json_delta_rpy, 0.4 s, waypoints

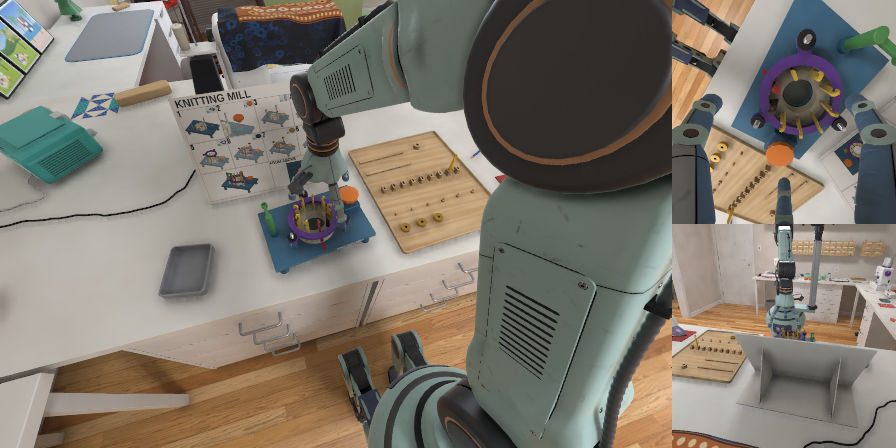R 430 95 168, -1 -1 -100, 99 14 -1, 142, tips 0 -82 146, 71 41 146, -71 41 147. Camera 50 189 642, 53 -16 -83, -30 -96 0

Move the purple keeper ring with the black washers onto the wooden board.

{"arm": {"position": {"x": 5.2, "y": 32.8, "z": -1.5}, "rotation": {"roll": 0.5, "pitch": -0.1, "yaw": 2.9}, "thumb": {"thumb_x": 0.0, "thumb_y": 0.7, "thumb_z": 0.0}, "index": {"index_x": 0.0, "index_y": -0.1, "index_z": 0.1}, "middle": {"middle_x": 0.1, "middle_y": 0.0, "middle_z": 0.1}}}
